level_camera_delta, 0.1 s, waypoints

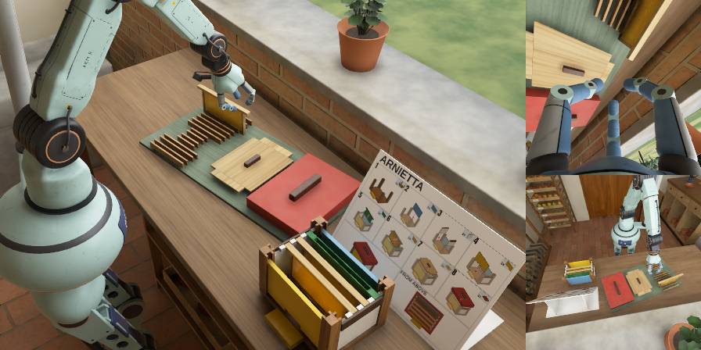R -70 927 1369, 28 91 30, 65 -41 64, 35, tips 0 -25 147, 22 13 147, -22 13 147. Base. Camera 1131, 0 66 75, 100 0 0

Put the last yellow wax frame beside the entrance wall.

R475504571483497521499t500500500i501502500m500500500 B500500499
